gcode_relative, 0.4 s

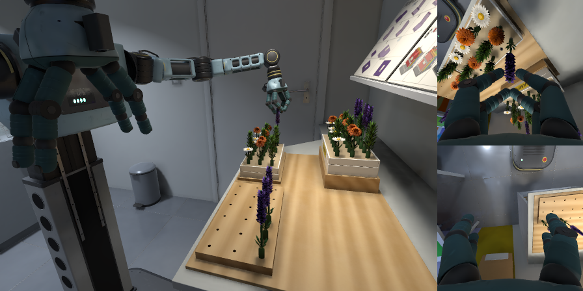R 439 -250 347, 0 0 -100, 0 100 0, 112, tips 19 -66 131, 19 66 131, -19 66 131, -19 -66 131. L 511 573 233, 23 -19 -95, 64 77 0, 16, tips 18 16 130, 19 -17 130, -19 -6 127, -19 6 127. Base. Camera 685 -422 413, -41 85 -32, 91 42 -6

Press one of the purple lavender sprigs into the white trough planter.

T2 G91 G1 X-0.3 Y0.4 Z-0.9 A0.0 B0.0 C0.0 S1.1
